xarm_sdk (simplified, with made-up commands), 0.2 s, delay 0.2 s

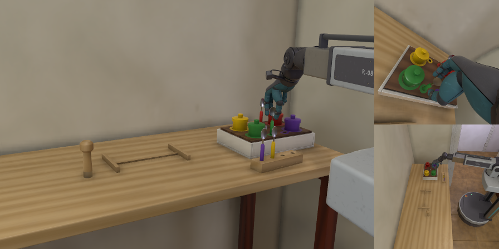R 755 -33 136, 1 0 -100, 100 -7 1, 36, tips 15 23 122, 24 74 123, 6 73 123, -8 31 77, -18 31 69. Base. Camera -462 670 464, 92 -30 -26, -31 -95 2
arm.set_servo_cartesian([754.7, -32.7, 135.5, 179.5, -0.2, 86.1])
arm.set_gripper_position(328)
arm.move_thumb(14.8, 22.8, 121.6)
arm.move_index(23.7, 74.4, 122.7)
arm.move_middle(6.3, 72.9, 123.0)
arm.move_ring(-8.4, 30.6, 77.2)
arm.move_little(-17.9, 31.5, 69.0)
base.move(0.0, 0.0, 0.0)

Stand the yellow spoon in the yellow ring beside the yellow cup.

arm.set_servo_cartesian([745.5, -28.4, 182.7, 179.5, -0.2, 89.6])
arm.set_gripper_position(265)
arm.move_thumb(14.8, 26.5, 121.7)
arm.move_index(23.7, 70.2, 122.6)
arm.move_middle(6.3, 69.2, 123.0)
arm.move_ring(-8.5, 30.6, 77.1)
arm.move_little(-17.9, 32.5, 71.0)
